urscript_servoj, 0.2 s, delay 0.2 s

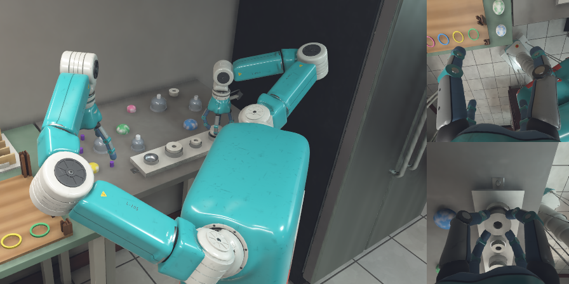R joints 82 135 -93 135 -79 72 97, 216 -507 61, 0 1 -100, -14 99 1, 40, tips 0 -26 123, 26 0 123, 0 27 123, -27 0 123. L joints 117 42 -67 85 -62 107 -15, 412 76 301, 0 0 -100, 0 -100 0, 126, tips 0 73 123, 73 0 123, 0 -73 123, -73 0 123. Torso joints 360. Base. Camera -78 954 1023, 17 -81 -57, -96 -27 10
servoj([1.4361, 2.3525, -1.6295, 2.3625, -1.3701, 1.2593, 1.6852]) # right
rq_move(174) # right
set_thumb([0.000, -0.026, 0.123]) # right
set_index([0.026, 0.000, 0.123]) # right
set_middle([0.000, 0.027, 0.123]) # right
set_ring([-0.027, 0.000, 0.123]) # right
servoj([2.0486, 0.7323, -1.1615, 1.4888, -1.0787, 1.8632, -0.2541]) # left
rq_move(0) # left
set_thumb([0.000, 0.073, 0.123]) # left
set_index([0.073, 0.000, 0.123]) # left
set_middle([0.000, -0.073, 0.123]) # left
set_ring([-0.073, 0.000, 0.123]) # left
set_torso([0.360])
set_base([0.000, 0.000, 0.0000])

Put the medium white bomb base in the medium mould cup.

servoj([1.4081, 2.3352, -1.6667, 2.3692, -1.4113, 1.2009, 1.6999]) # right
rq_move(204) # right
set_thumb([0.000, -0.015, 0.119]) # right
set_index([0.011, 0.000, 0.117]) # right
set_middle([0.000, 0.010, 0.117]) # right
set_ring([-0.011, 0.000, 0.117]) # right
set_base([0.000, 0.000, 0.0001])
